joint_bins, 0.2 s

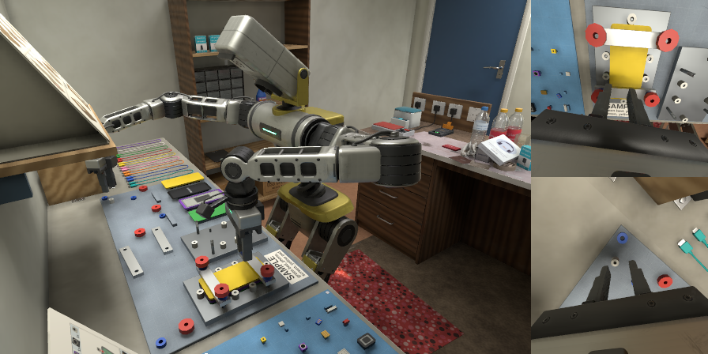R joints 101 44 -111 58 -76 83 -129, 556 -379 919, 0 0 -100, -64 -77 0, 32. L joints 125 66 -121 120 -78 84 -141, 369 280 965, 1 0 -100, -19 -98 0, 27. Torso joints 373. Base. Camera 648 832 1425, -48 -77 -42, -84 54 -3

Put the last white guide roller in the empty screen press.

121 126 129 130 125 120 109 75 131 141 127 131 124 134 131 63 128 128 128 128
